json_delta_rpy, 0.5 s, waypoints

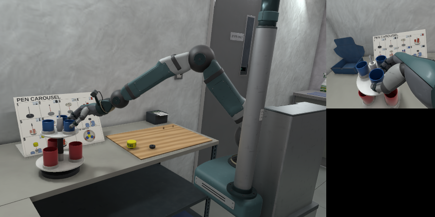R 561 513 222, 4 77 -64, 100 -5 0, 38, tips 15 18 124, 21 72 125, 4 71 125. Camera -502 788 564, 80 -55 -24, -55 -83 7

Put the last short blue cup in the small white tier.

{"arm": {"position": {"x": 19.3, "y": -15.7, "z": 0.1}, "rotation": {"roll": 0.0, "pitch": 0.0, "yaw": -1.9}, "grip": 0.24, "thumb": {"thumb_x": 1.3, "thumb_y": 10.5, "thumb_z": -1.1}, "index": {"index_x": -0.3, "index_y": -6.9, "index_z": -1.2}, "middle": {"middle_x": 0.2, "middle_y": -3.8, "middle_z": -1.1}}}
